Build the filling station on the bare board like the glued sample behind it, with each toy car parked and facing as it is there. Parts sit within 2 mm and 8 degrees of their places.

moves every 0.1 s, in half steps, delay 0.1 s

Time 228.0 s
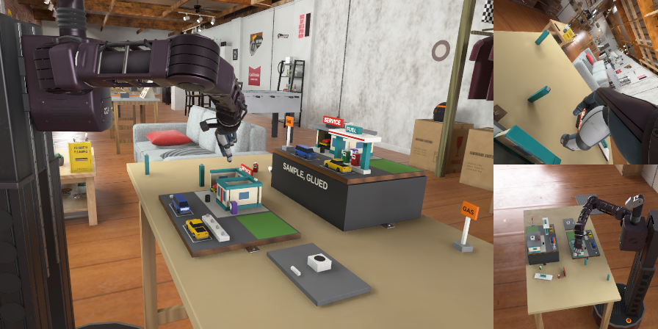C514 R488558509518597516468491594022t512515605i512562606m506537563r492534555l482533550e475496418

R538498582493540508500t501503499i501492498m500500499
R538498582494540510500t500503500i500497500m499500500
R538498582496540509500t500507499i500494499m500500499
R538500582496540509500t501513497i501490497m500500497r500500498l500500498e502486600
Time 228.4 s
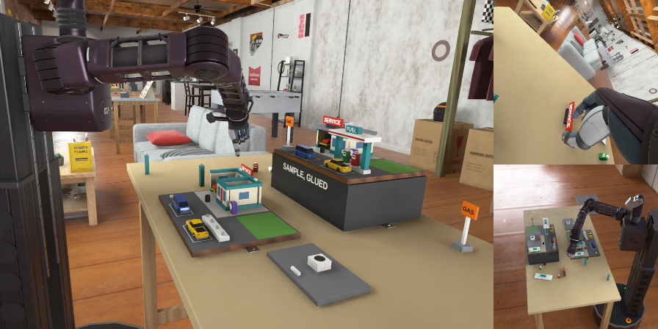C514 R496558524514599507494494600015t513519604i513557605m505537562r492534555l482533550e479491436

R538502582496540509500t499500500i500502500m500500501r500500501l501500500e496492599
R539502584497540511500t499497501i499505501m500500501r500500501l500500501e491502597
R538506582499540510500t499494502
R537508580499540510500e484536590
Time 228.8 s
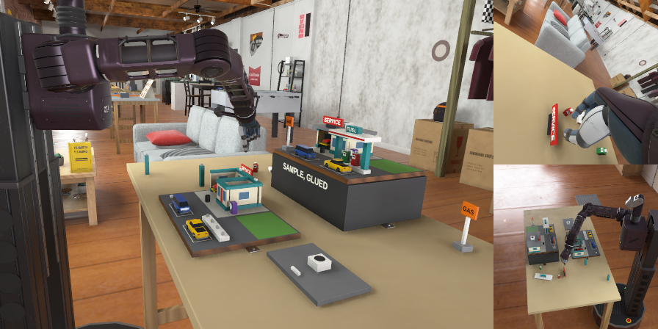C514 R503559539508600501520497598012t512522604i513557605m505537562r492534555l482533550e479490455

R534514575500538509500e482552582
R531518567500532509500
R523524549501522506500
R515526531501512502500e483556535
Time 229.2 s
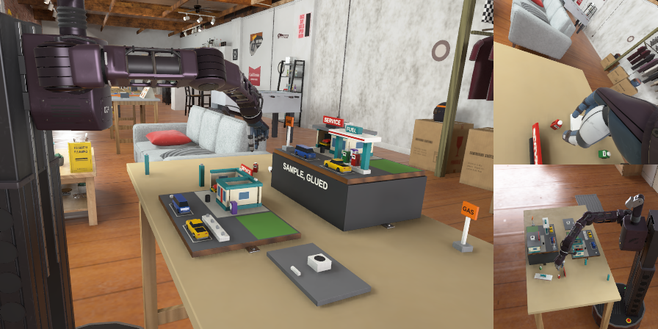C514 R510561553501600500542500591015t512520605i513558605m505537562r492534556l482533550e475498471

R506522515500506500500e490546519
R504514507500504500500e492534507
hold
hold
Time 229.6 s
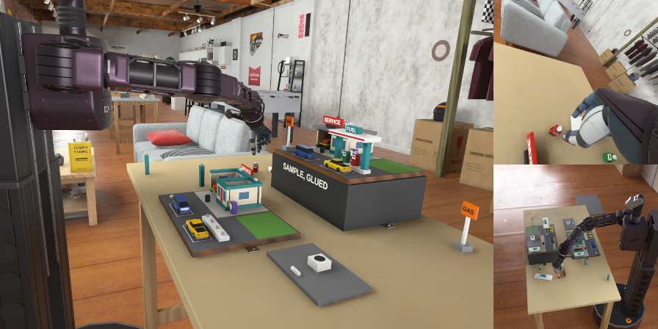C514 R511565556500600500546500589015t512520605i513558605m505537562r492534556l482533550e473506477

hold
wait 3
R499500498
hold
hold
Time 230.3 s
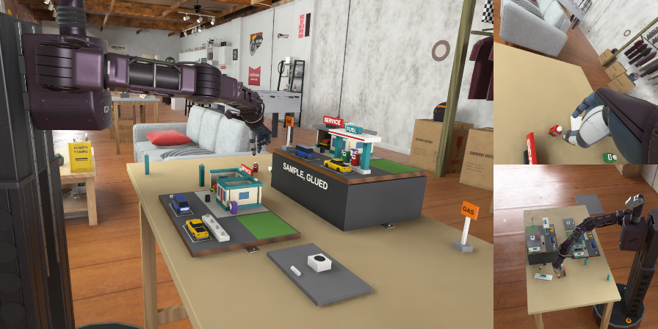C514 R511565556500600500546500589015t512520605i513558605m505537562r492534556l482533550e473507477

R498498501
hold
R498502501500498500500
R496524500500490500500
R496546500500480500500e487556510
R496554500e484562512
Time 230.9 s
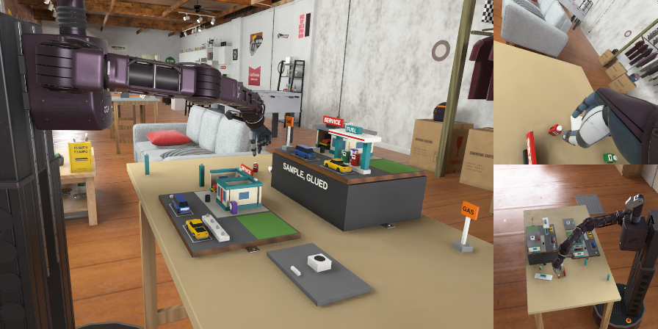C514 R511567556500600500544500590015t512520605i513558605m505537562r492534556l482533550e473508477

R497548499500492500500
R497532499
R498522501
R498512501
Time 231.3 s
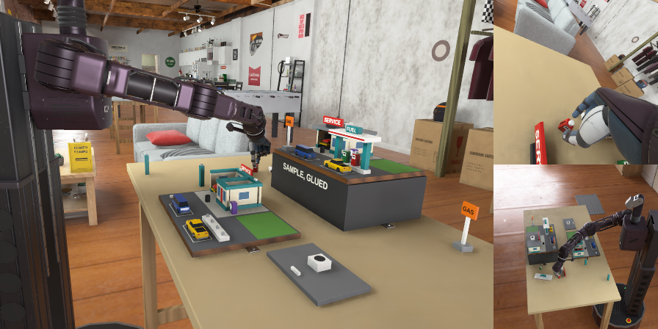C514 R511576556500600500537500593015t512520605i513558605m505537562r492534556l482533550e470518479

R498506501
hold
hold
hold
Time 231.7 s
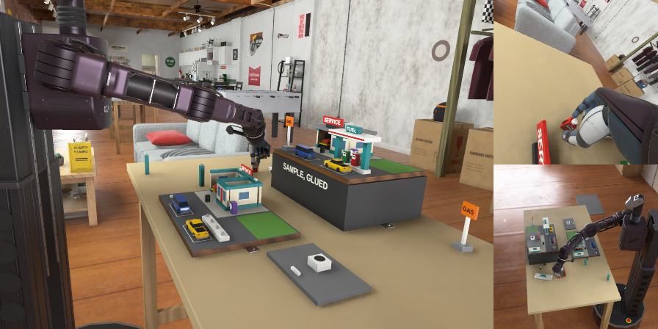C514 R511578556500600500537500593015t512520605i513558605m505537562r492534556l482533550e469519480

Rt500507499i500496500
hold
Ri500495500
Rt500504500i500495500
Ri500495500
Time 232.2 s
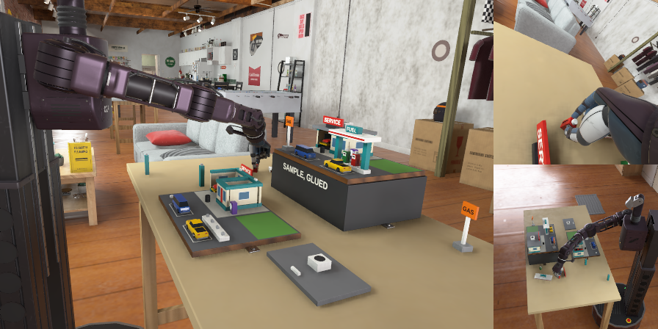C514 R511578556500600500537500593006t512526604i513554605m505537562r492534556l482533550e469519480

Rt501503500i501495500
Rt501500500i500498500
Rt501504499i501495499r500500499l501500499
Rt501509497i502491497m500500498r500500498l501500498
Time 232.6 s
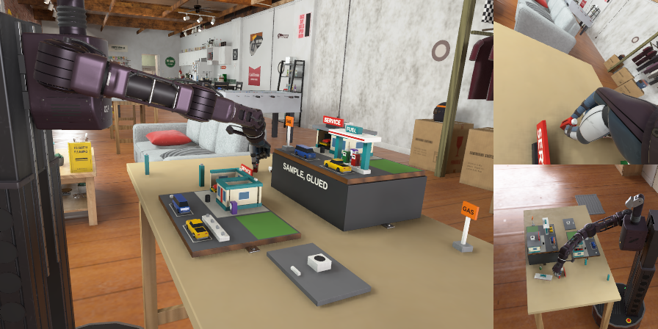C514 R511578556500600500537500593004t513527605i513551606m505537562r492534556l482533550e469519480

Rt501512496i502489496m500500497r500500497
R497490499l501500498
R497470499t500512496i501489496m500500497r500500498l500500498
R497446495r500500498l500500498
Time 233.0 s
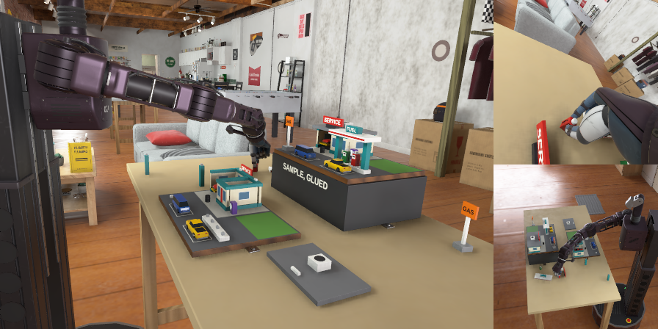C514 R511577556500600500537500593002t513529604i514549605m505537559r492534553l483533548e469519479

R496428489500502500500t501512497m500500497r500500498l500500498
R492414470500506500500
R487406445500508500500m500500497r500500498l500500498e540450417
R483414413500512500500
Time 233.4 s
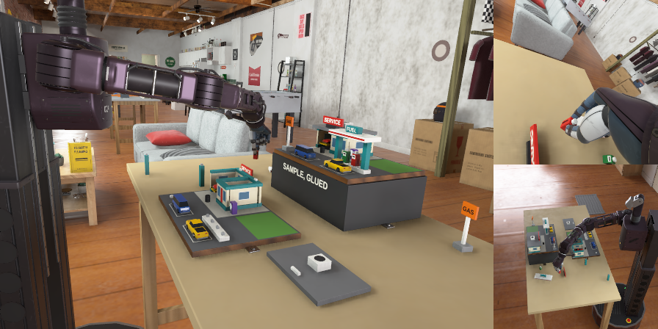C514 R510563553500600500539500592002t512529604i513549605m506537556r492533551l482533546e474511473

R481432389500518500500
R478456372499522503500t502512496m500500498r500501498l500501499
R475476367499522503500
R474490365499522503500e494486365
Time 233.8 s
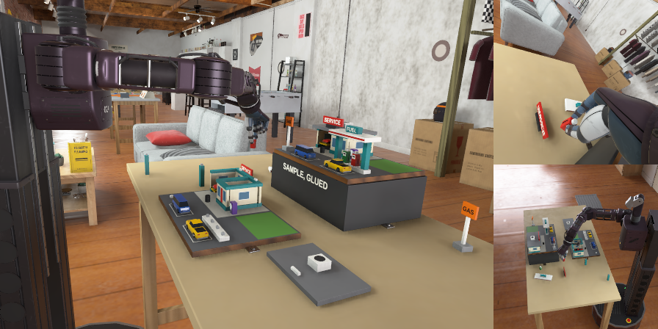C514 R507551531501600500550499587002t512529604i513550605m506537554r492534549l482534544e480503449

R474498365498524501500e484488371
R473502364498524501500m500501499r500501499l500501499e473490372
R473502364498524501500
R475500363498524501500
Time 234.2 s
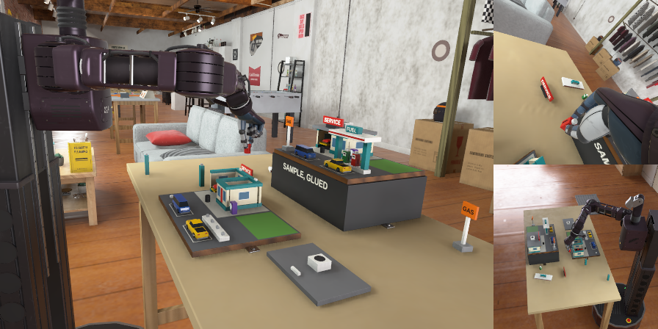C514 R502550505501600501563499578002t512529604i513550605m506538553r492535548l482535543e477501424

R474500365499524503500
R474502365499522503500r499501499
R474502365498522501500
R475500363498524501500e408492391
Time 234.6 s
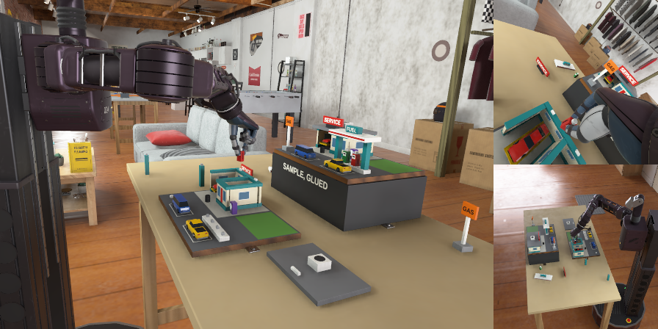C514 R497550479500600501574499567002t512529604i513550605m506538552r492536547l482535543e466501400

R476500364498524501500
R476502364498524501500
R474506365498524501500
R476514369498524501500
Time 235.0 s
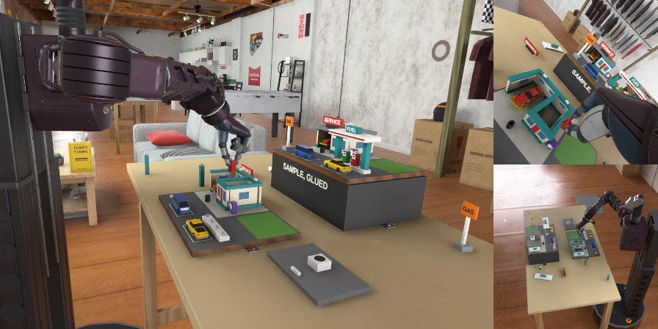C514 R492550453500600500584499555002t512529604i513550605m506538552r491536547l482535543e447500381

R477528370500524500500
R479546386500520500500
R482564409498516501500
R490564441498510501500
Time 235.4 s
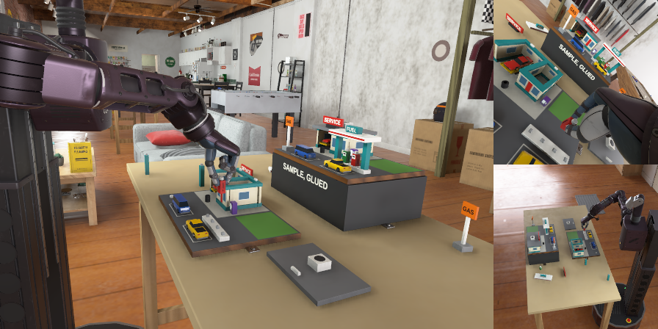C514 R488556429501600501591499542002t512529604i513550605m506538552r491536547l482535543e424501370

R496554472
R500536491
R500522500
R498512501
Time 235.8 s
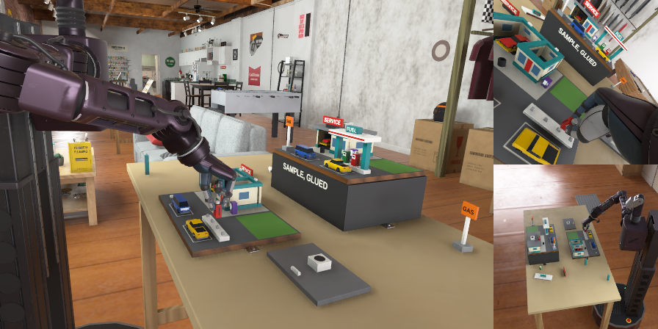C514 R487566423500600500592500539002t512529604i513550605m506538552r491536547l482535543e420502369

R499506503
R499504503
R501504502
hold
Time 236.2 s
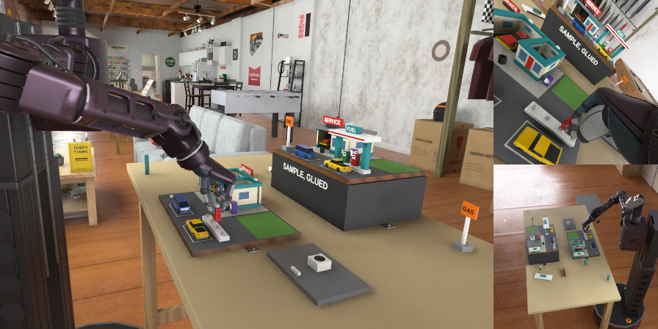C514 R487567423500600500592500539002t512529604i513550605m506538552r491536547l482535543e420502369

R501502502
hold
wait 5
R500500504
hold
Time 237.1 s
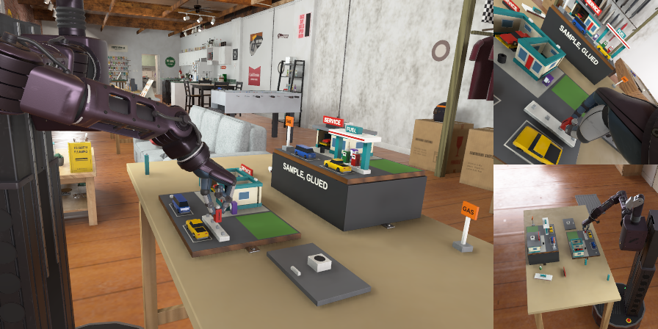C514 R487568423500600500592500539002t512529604i513550605m506538552r491536547l482535543e420503369

hold
hold
R499502503500502500500
R501506502500504500500
R501510502498504501500
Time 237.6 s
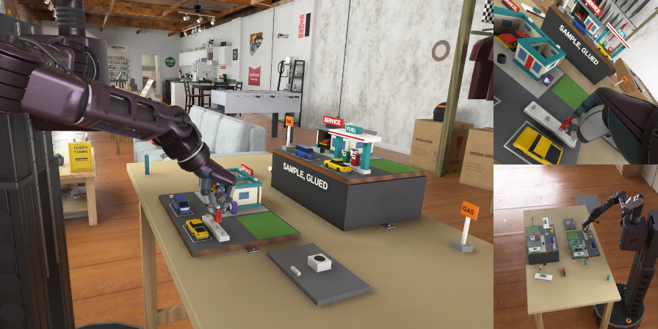C514 R487568423500600500592500538002t512529604i513550605m506538552r491536547l482535543e421503369

R501512502497504499500
R499512503
R498512501
R498512501
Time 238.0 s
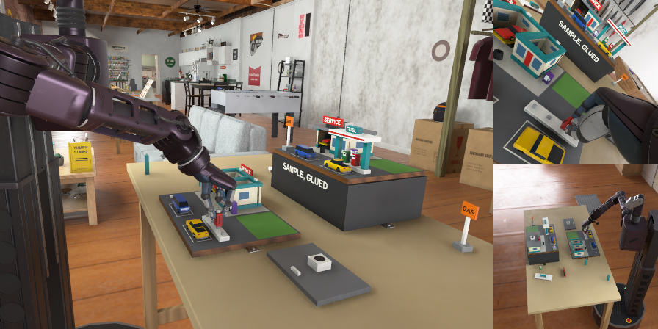C514 R487571423500600499593500536002t512529604i513550605m506538552r491536547l482535543e422503369

R500510500
R499506503
R499504503
hold
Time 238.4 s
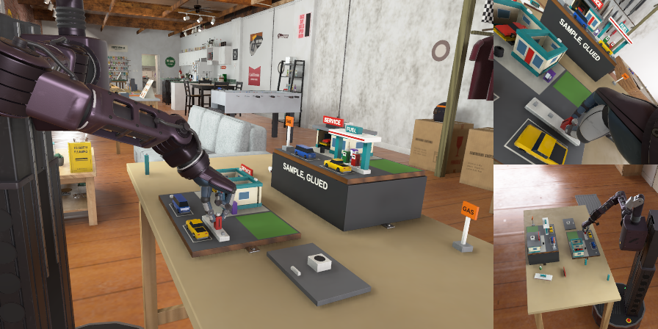C514 R487572423501600499593500536002t512529604i513550605m506538552r491536547l482535543e422503370

hold
hold
R501500502
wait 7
Rt501508497i501492497
Rt500502499i500498499
Rt500499500i500501500
Rt500497500i499503500
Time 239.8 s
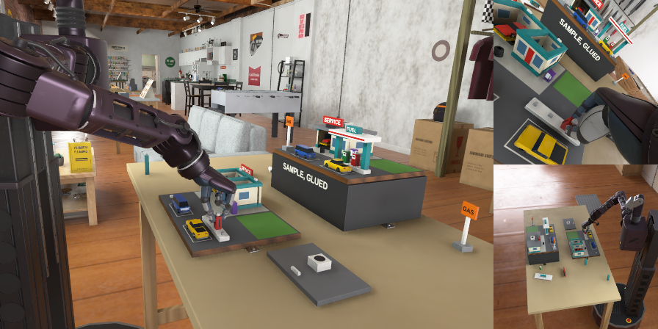C514 R487572423500600499593500536004t512528604i513550605m506538552r491536547l482535543e422503370

Rt500495500i499505500m500500501
Rt500494500i499507500m500500502r500500501l500500502
Rt501496500i500504500m500499506r500498505l500499503
R499498503m500497505r500499504l501497504
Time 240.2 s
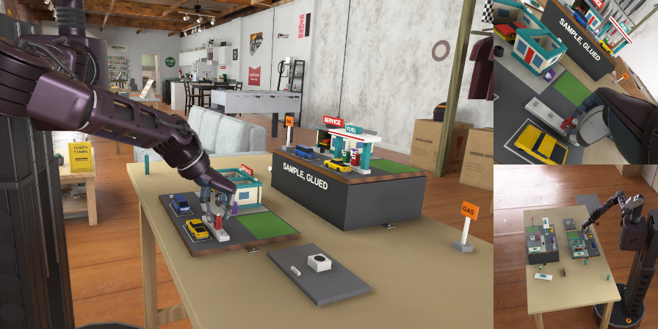C514 R487572423500600499593500536012t512523604i512556605m506538554r491536547l481535544e422504370

R499496503m500499506r500499506l501498504
R499488503m500501503l500500503
R499478503m499501503r500500504l500500502
R499470503r500500502
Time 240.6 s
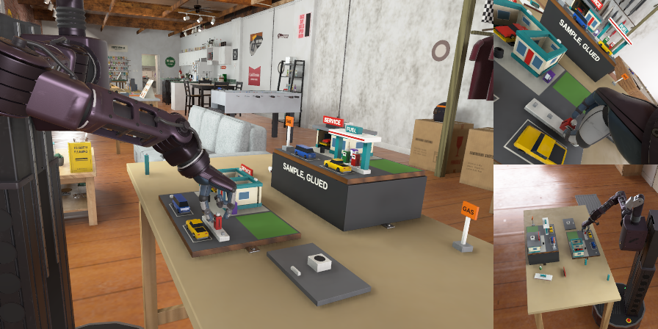C514 R487571423500600499593500536012t513522604i513557605m506537560r491534554l482533548e422503370

R499468503l501500501
R501478502m500500501
hold
hold
